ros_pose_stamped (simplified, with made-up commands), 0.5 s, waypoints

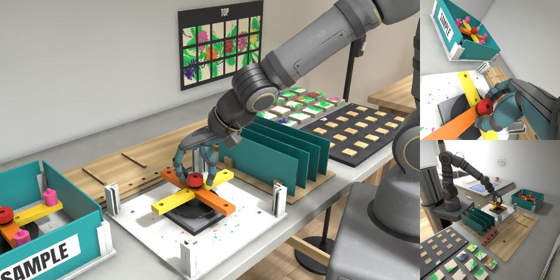R 441 132 83, -1 0 -100, 100 3 -1, 40, tips 13 13 105, 20 66 105, 6 66 106. Base. Camera 133 714 478, 39 -81 -43, -90 -43 0
pose: {position: {x: 0.4405, y: 0.1325, z: 0.0825}, orientation: {x: -0.695, y: -0.719, z: 0.004, w: 0.003}}
gripper: {position: 0.0400}
thumb: {thumb_x: 0.0130, thumb_y: 0.0131, thumb_z: 0.1049}
index: {index_x: 0.0205, index_y: 0.0657, index_z: 0.1055}
middle: {middle_x: 0.0058, middle_y: 0.0656, middle_z: 0.1055}
base: {forward: 0.0000, left: 0.0000, turn_left: 0.000}

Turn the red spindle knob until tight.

pose: {position: {x: 0.4421, y: 0.1320, z: 0.0830}, orientation: {x: -0.408, y: -0.913, z: 0.000, w: 0.000}}
gripper: {position: 0.0399}
thumb: {thumb_x: 0.0127, thumb_y: 0.0123, thumb_z: 0.1049}
index: {index_x: 0.0204, index_y: 0.0662, index_z: 0.1054}
middle: {middle_x: 0.0058, middle_y: 0.0663, middle_z: 0.1055}
base: {forward: 0.0000, left: -0.0001, turn_left: 0.000}
